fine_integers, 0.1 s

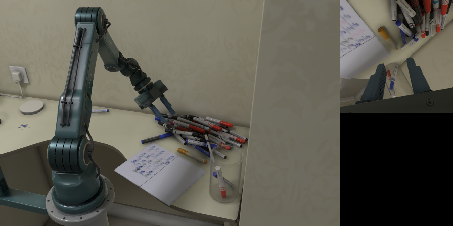R 448 -105 148, -12 -65 -75, 81 -50 30, 35. Camera -571 -440 880, 79 25 -56, 28 -96 -3
44818,-10526,14799,22505,11039,-5675,3504

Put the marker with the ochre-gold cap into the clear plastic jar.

44959,-10586,11534,22416,12927,-6380,3204
